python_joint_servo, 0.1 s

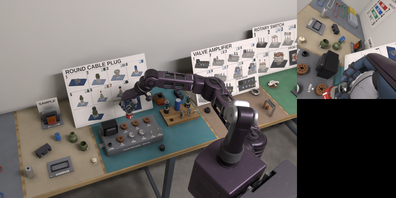R joints 88 26 -84 78 88 -58 -1, 595 -5 171, -1 0 -100, 61 79 0, 20, tips 13 22 104, 19 53 105, 5 57 106, -8 36 47, -18 35 43. Torso joints 681. Base. Camera -213 533 1162, 56 -45 -69, -60 -80 4
arm.servo_j([1.527, 0.461, -1.461, 1.359, 1.531, -1.006, -0.023])
arm.gripper.move(0.020)
arm.move_thumb(0.013, 0.022, 0.104)
arm.move_index(0.019, 0.053, 0.105)
arm.move_middle(0.005, 0.057, 0.106)
arm.move_ring(-0.008, 0.036, 0.047)
arm.move_little(-0.018, 0.035, 0.043)
torso.move(0.681)
base.move(0.000, 0.000, 0.000)

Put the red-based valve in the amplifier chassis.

arm.servo_j([1.493, 0.389, -1.457, 1.277, 1.530, -0.979, -0.091])
arm.gripper.move(0.005)
arm.move_thumb(0.015, 0.050, 0.093)
arm.move_index(0.018, 0.043, 0.102)
arm.move_middle(0.005, 0.040, 0.098)
